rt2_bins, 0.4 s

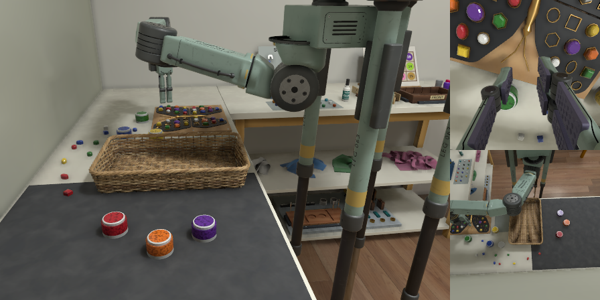R 516 -518 98, 0 0 -100, -24 97 0, 31. Base. Camera 562 775 437, -19 -90 -40, -98 21 0

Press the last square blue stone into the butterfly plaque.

0 179 151 123 128 128 136 199 128 128 128
